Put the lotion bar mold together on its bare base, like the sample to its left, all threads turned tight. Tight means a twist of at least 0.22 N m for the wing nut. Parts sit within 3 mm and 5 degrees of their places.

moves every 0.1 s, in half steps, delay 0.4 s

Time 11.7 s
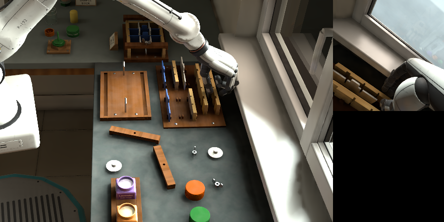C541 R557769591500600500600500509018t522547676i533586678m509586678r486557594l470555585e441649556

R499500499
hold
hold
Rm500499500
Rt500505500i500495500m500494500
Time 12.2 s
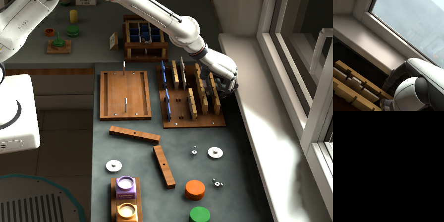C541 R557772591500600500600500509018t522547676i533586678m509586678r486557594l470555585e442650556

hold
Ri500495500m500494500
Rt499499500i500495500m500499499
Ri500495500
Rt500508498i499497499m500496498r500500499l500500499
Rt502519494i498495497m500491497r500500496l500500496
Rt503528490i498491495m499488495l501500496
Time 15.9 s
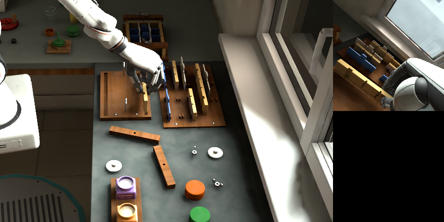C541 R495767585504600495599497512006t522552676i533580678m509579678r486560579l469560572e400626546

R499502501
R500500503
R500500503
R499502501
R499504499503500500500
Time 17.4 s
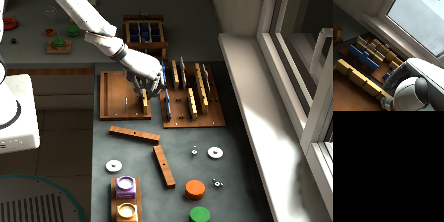C541 R495771585503600499599497512006t522552676i534580678m508579677r486561580l469560572e404627548

Rt500499500i500501500
Rt500499500i500502500m500502500
R499500499t500498500i500502500m500502500
Rt500495500i500506500m500506500r500499502l500499502
Rt500495500m500506500r500498506l500500504
Rt500497500r500498505l500498505
Rr500498509l501497508
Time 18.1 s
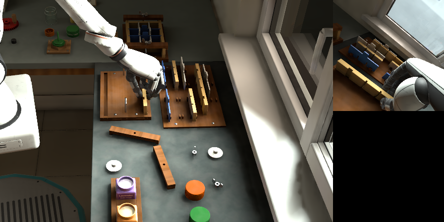C541 R495771585503600499599497512011t522549677i533582678m508581678r486561580l469560572e404627548

R499496499
R499480499r500499507l501500504
R504464498r500500503l501500502
R527458501499500499500r500500503l501500502
R551460501494500500500
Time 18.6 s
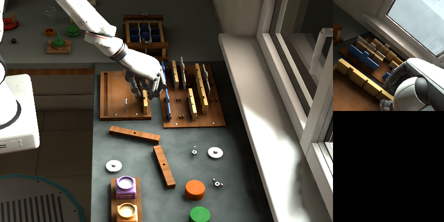C541 R495772585503600499599497512022t522545676i533588678m508587678r486558588l469556580e404627547

R584472502489502500500l501499502
R612488504484502499500
R627498505480502501500
R630498505480504501500
R619498505483504498500
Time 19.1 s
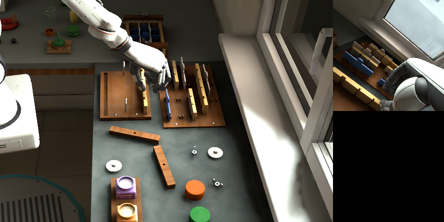C541 R503762585504600496599497511022t522545677i533588678m508587678r486557594l470556584e404627547

R603500504486502498500
R581504502490500496500
R554508499493500496500
R528506496
R510502498
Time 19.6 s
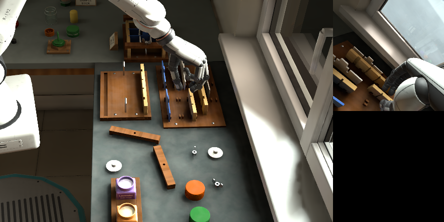C541 R536763586501598480600501509022t522545677i533588678m508588678r486557594l470555585e428639557

hold
hold
Rt500501500i500499500m501499500
R499502499t500503500r500500499l500500499
R499506499t500501500
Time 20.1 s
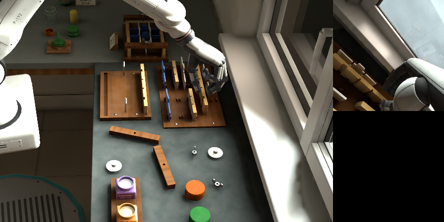C541 R546764586501597476600501508022t522545677i533588678m508588678r486557594l470555585e433644559

R499510499t500503499i500499500m500499500
R499510499t499500500
R499508499t500503500
R499508499t500506499i500498499m499498499r500500497l500501498
R499510499t500499500i501500500m500500501r500500501l500500501
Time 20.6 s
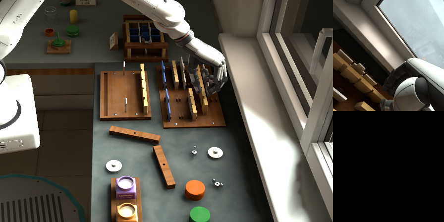C541 R546766586502597476600500509019t522547676i533587678m509587678r486557594l470555584e434644559

R499510499r500500501
R499510499i500501501m500501501
R499510499
R499510499
R499506499
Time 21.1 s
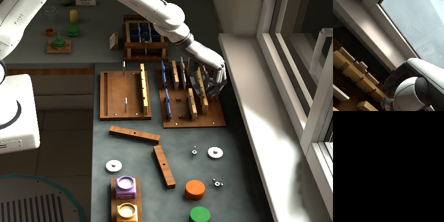C541 R546769586502597476600500508016t521548676i534586678m509586678r486557594l469555584e435645560

R499502499
hold
hold
Rt500501501i500498500m500498500
Rt500504501i500494500m500494500
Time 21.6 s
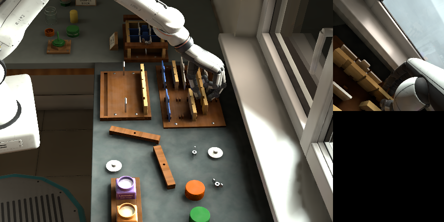C541 R546771586502597476600500509018t521547676i534586678m509586678r486557594l469555585e436646560

Rt500505500
R499498499500502500500t500507500i500494500m500494500
Rt500502499i500494499m500498499
Rt501508497i499496498m500496497r500500499l501500499
Rt502518493i498492496m500492495r500500496l501501496
Rt503528489i497489495m499488494
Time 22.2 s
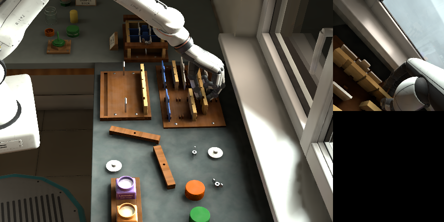C541 R546771586502597476600500508010t521550677i534581679m509581679r486557594l469555585e436647560

R499496499t503527491r500500496l501501496
R499484499t503525491i498488496r500500496l501501496
R499466499r500500496
R497442500r500501496l500501497
R492424500500504500500i497487495r500501496l500501497
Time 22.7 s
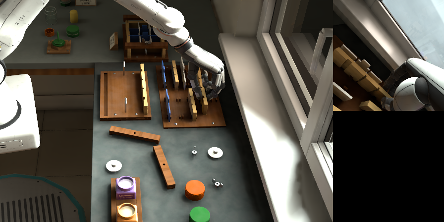C541 R546771586502597476600500508006t521552676i533580678m509580677r486557590l470556581e436647560

R471422508500526500500
R447432516500550500500r499501496l500501497
R434454520500562500500
R430474519499564501500
R431490517497566503500r500502498l500501498
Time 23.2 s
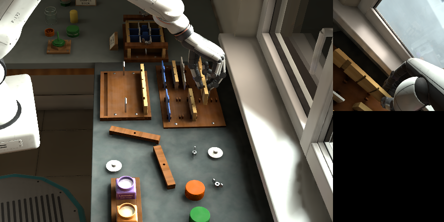C541 R542754588499597476600500494006t521552676i534580678m509580677r486558584l470558575e429641559

R435496516497568503500
R440500514497566503500
R442502514497564503500
R444502513497566503500
R444502510499568504500
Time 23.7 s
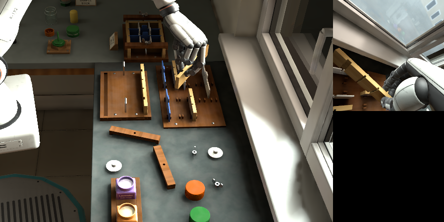C541 R525749592487597480582499443006t521552676i534580678m509580677r486560580l469559572e426642567

R445502509499566504500
R447502510499566504500
R445502511499566504500
R445502509500566503500
R444500507500566503500
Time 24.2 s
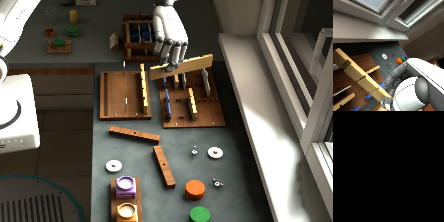C541 R509749597477597490534499406006t521552676i534580678m509580677r486560580l469560572e431649574

R444500507502566504500
R442502509502566504500
R441500507502566504500
R437500509502566504500
R437500509502566504500
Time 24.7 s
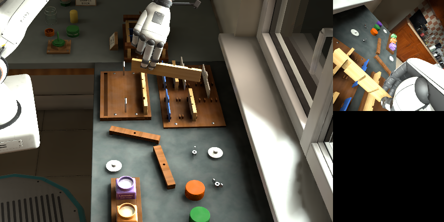C541 R494749601475597506472499404006t521552676i534580678m509580677r486560580l469560572e435652574

R431500509502566504500
R427500511503566503500
R420504515503566503500
R417512515503564503500
R431532512503552503500
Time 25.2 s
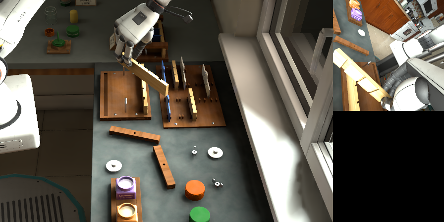C541 R476750606483596521418499442006t521552676i534580678m509580677r486560580l469560572e432646567

R452554507501538501500
R475558504500520503500
R490548499
R497530497
R498510496503500500500
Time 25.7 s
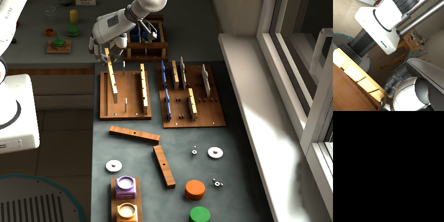C541 R460757610494596527401499484006t521552676i534580678m509580677r486560580l469560572e422637560

hold
hold
hold
R497500503496504499500
R497504506494506497500
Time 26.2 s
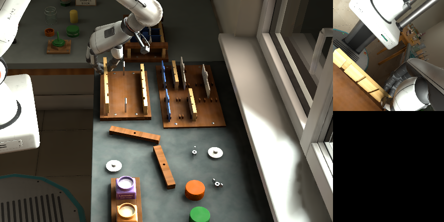C541 R459764610494596528401498487006t521552676i534580678m509580677r486560580l469560572e425639561

R497506503496504499500t502524491m500489495r499501499
R499506499
R499508499
R499510499
R499508499
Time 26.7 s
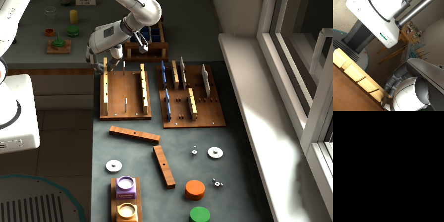C541 R459766611496597525401498490006t521552676i534580678m509580677r486561579l469560572e425639562

R500506497
R498504496
R498502496
R500500494
R498500493
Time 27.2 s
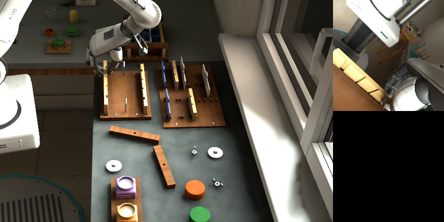C541 R459768611496597525401498490006t521552676i534580678m510580677r485561579l469560572e426640562

R498502496499500499500
R499504499496500499500
R499506501
R499506501497500500500
R499506501497500500500
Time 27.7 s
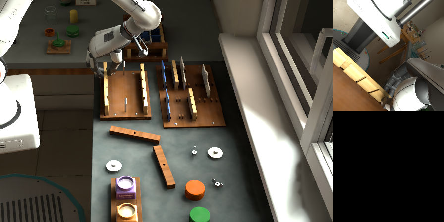C541 R459769610496597525401498490006t521552676i534580678m510580678r485561579l469560572e426640562

R499506501497500500500
R500502500499500499500
hold
hold
R499498499
